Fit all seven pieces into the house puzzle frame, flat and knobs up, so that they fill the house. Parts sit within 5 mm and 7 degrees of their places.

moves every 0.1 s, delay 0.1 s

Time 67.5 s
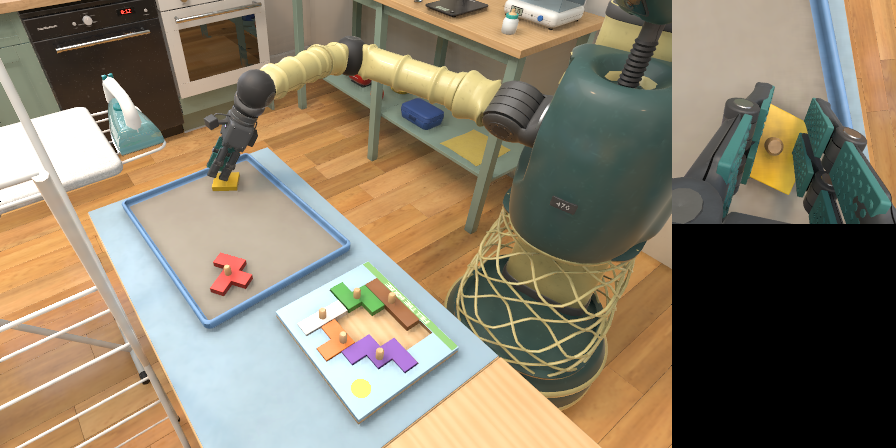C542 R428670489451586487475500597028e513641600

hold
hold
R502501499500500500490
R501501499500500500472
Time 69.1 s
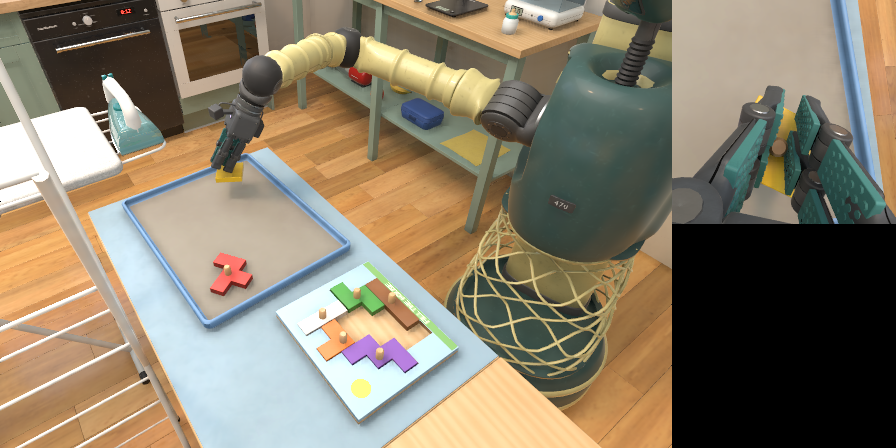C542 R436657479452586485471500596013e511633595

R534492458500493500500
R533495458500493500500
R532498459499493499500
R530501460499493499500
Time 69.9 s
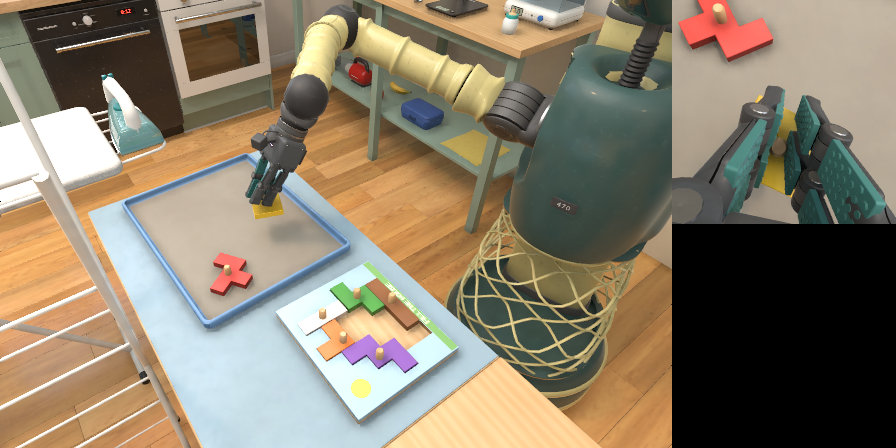C542 R463654441456586476452500588013e505612576

R533498459499493500500e495482469
R532499459499493500500e495484468
R530501460499493500500
R531500459499493500500
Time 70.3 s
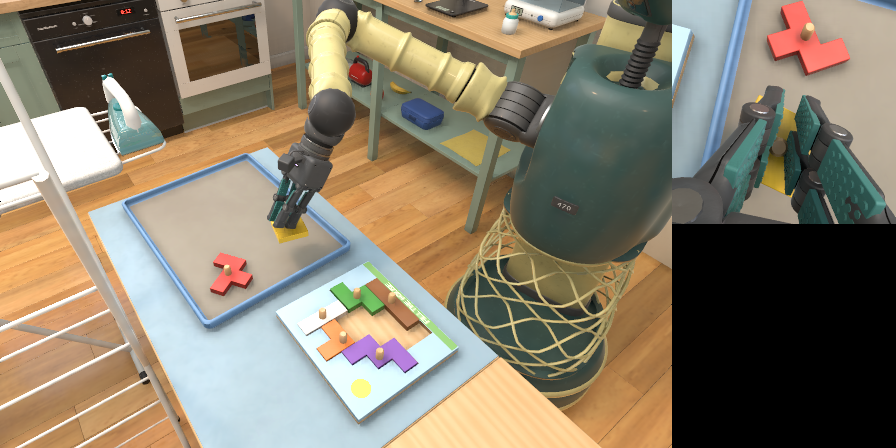C542 R477654423458586471443500582013e503603562

R532498459500494500500
R532499459500494499500
R531501459499493499500
R531502459499493500500
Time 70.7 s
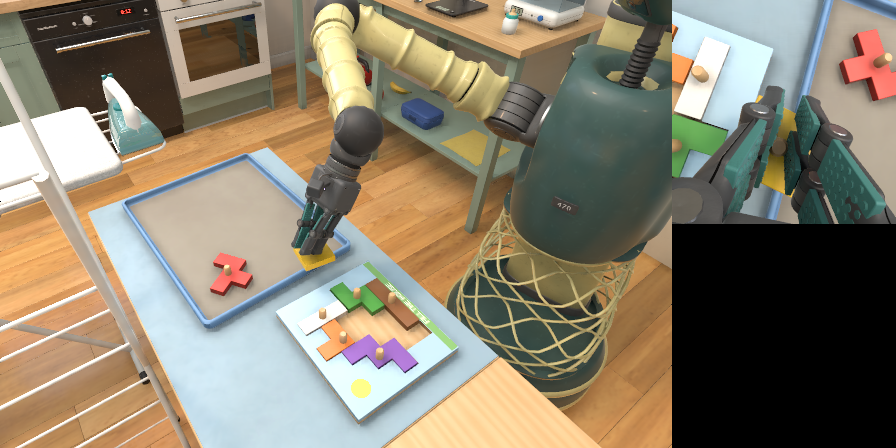C542 R491654404462586467436501577013e502594545

R532503460499493500500e501491461
R532505460499493500500e502494460
R529509462500494500500e503494460
R525514467499496500500
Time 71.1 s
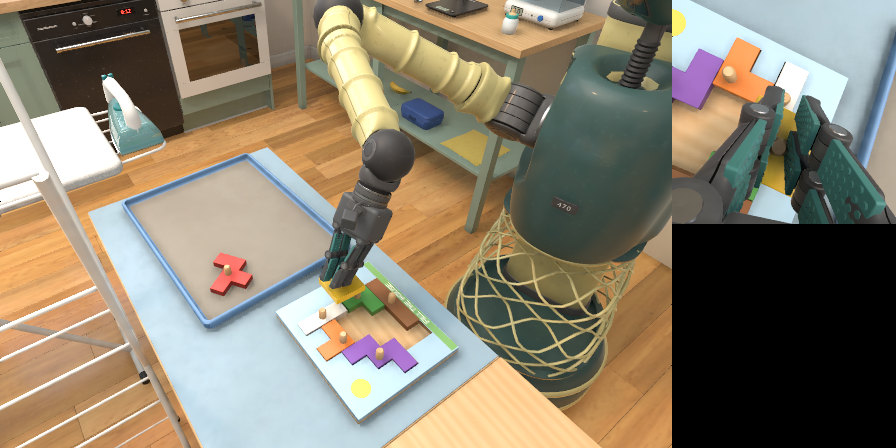C542 R505656386465586463428501570013e503589527

R519520475499498500500
R510520487
R502515496
R500507501500499500500
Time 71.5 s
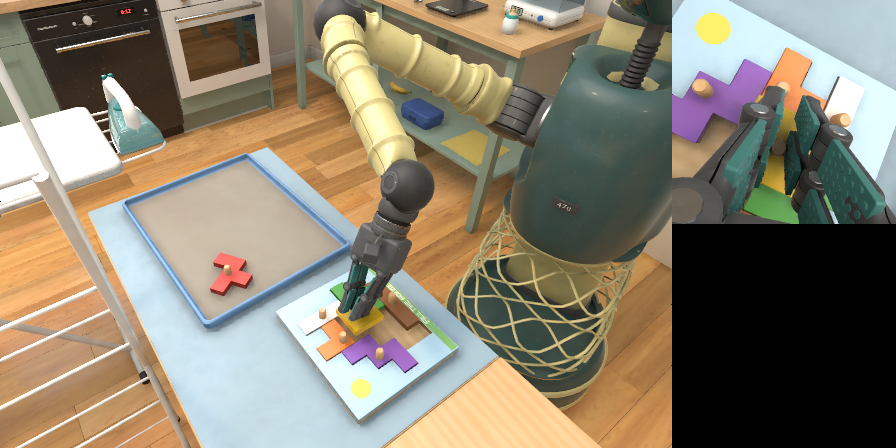C542 R511664377466586462426501568013e504588514

R500502501
hold
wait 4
R499500501
hold
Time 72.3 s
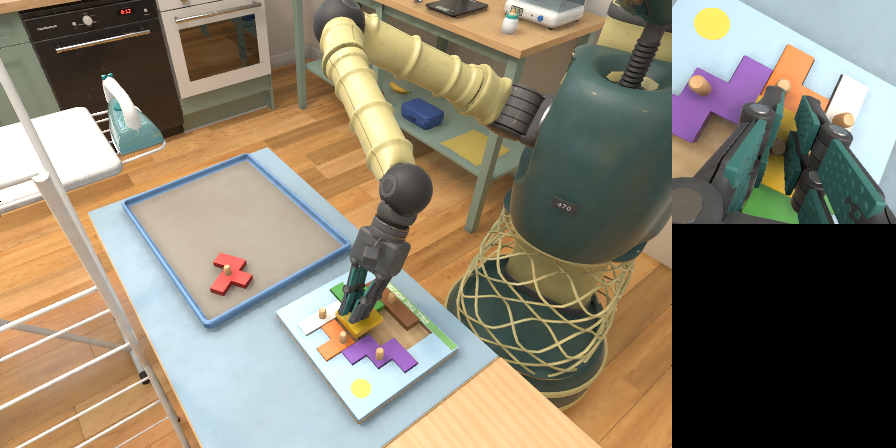C542 R511665377466586462426501567013e503589513

hold
hold
hold
R501501500
R502501499500501499500
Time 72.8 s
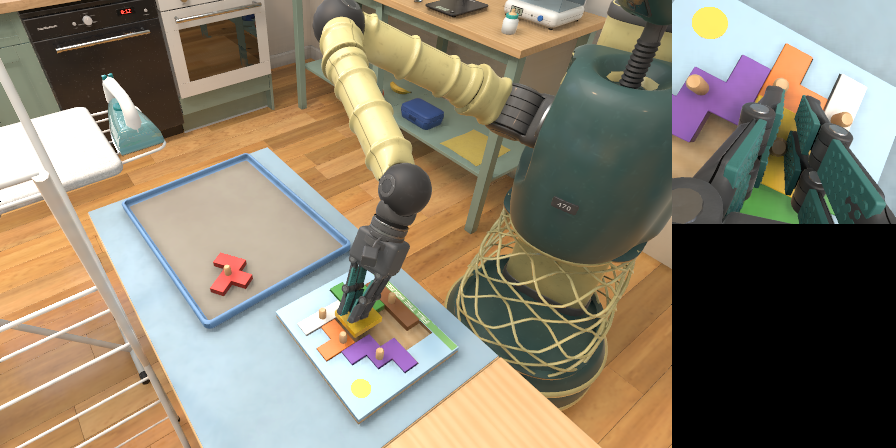C542 R511665378466586462426501567013e503589514

R502502499
R501504499
R500505500
R500505500
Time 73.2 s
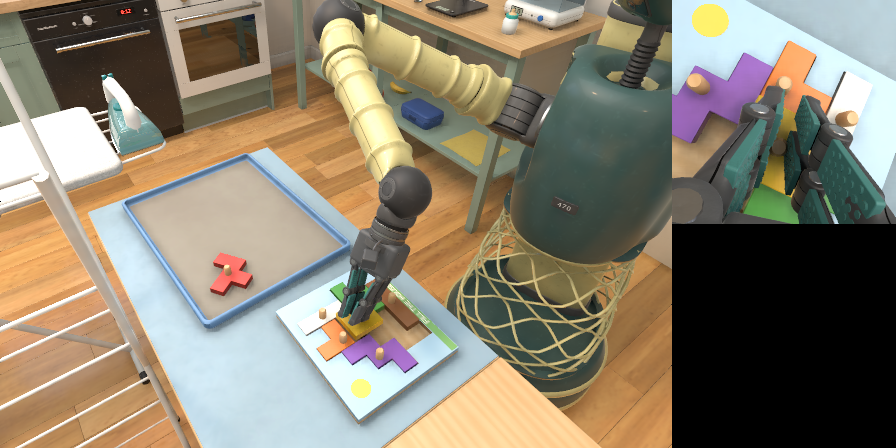C542 R511667377467586462427501568013e503589513

R501504500
R501504500
R500505500
R499505500
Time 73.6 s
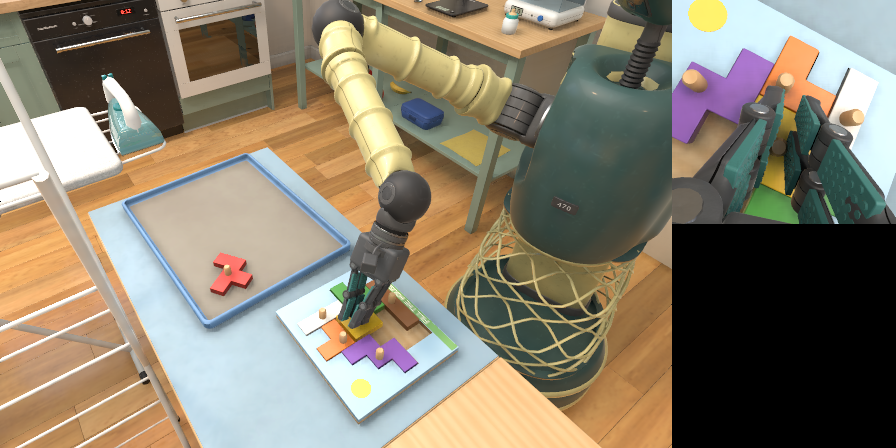C542 R511669377467586462427501568013e503590513

R499504500
hold
hold
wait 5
R500499500500500500513
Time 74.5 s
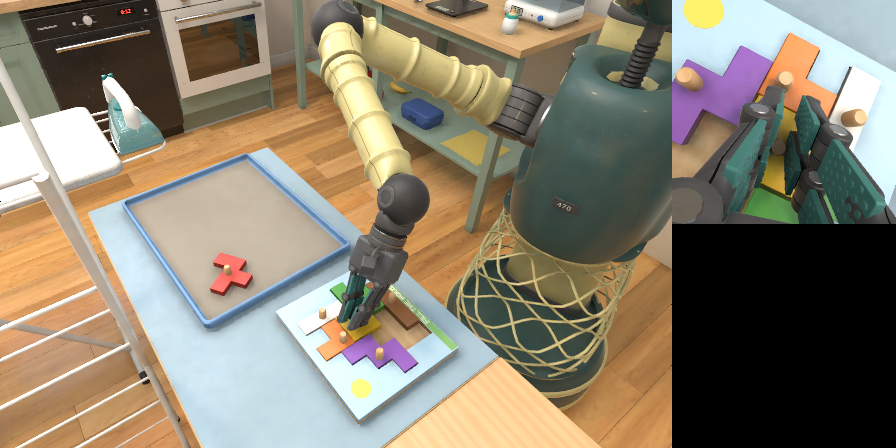C542 R511670377467586462426501568013e503591512

hold
R500500500
hold
hold
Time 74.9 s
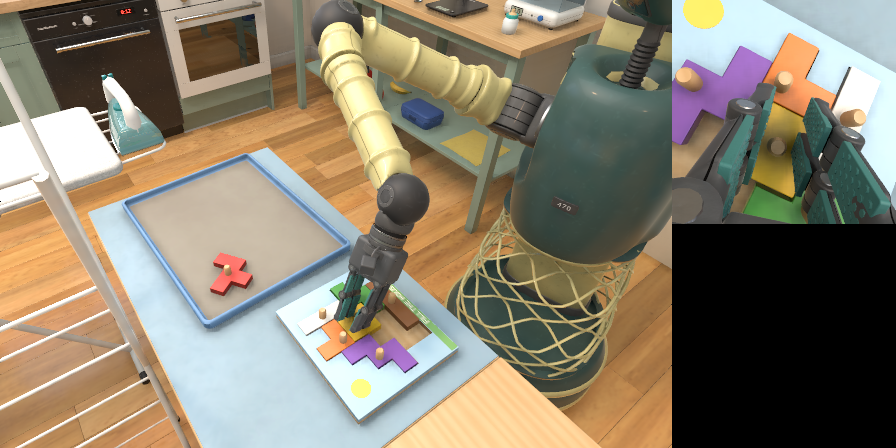C542 R511670377467586462426501568026e503591513

hold
R500489500
R497478501500498500513
R484473507500493500500
R470476513500487500500
